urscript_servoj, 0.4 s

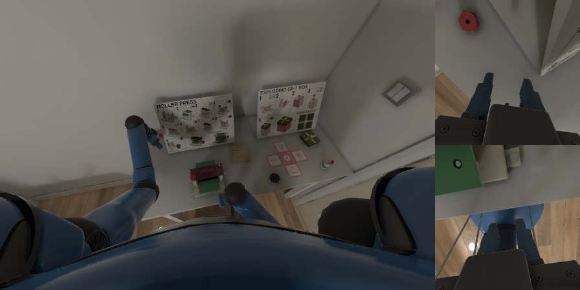R joints -46 -23 136 0 -108 38, 230 -59 59, 6 6 -100, 14 -99 -5, 28. L joints 15 23 84 7 -102 -52, 579 324 59, 11 -9 -99, -63 -78 0, 42. Torso joints 676. Base. Camera 99 -4 787, 53 -3 -85, -6 -100 0
servoj([-0.8077, -0.4030, 2.3747, -0.0031, -1.8914, 0.6645]) # right
rq_move(180) # right
servoj([0.2645, 0.4062, 1.4662, 0.1189, -1.7883, -0.9110]) # left
rq_move(140) # left
set_torso([0.676])
set_base([0.000, 0.000, 0.0000])

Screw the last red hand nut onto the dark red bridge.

servoj([0.2426, 0.6780, 1.0126, 0.1101, -1.5990, -0.9110]) # left
set_base([0.000, 0.000, 0.0002])
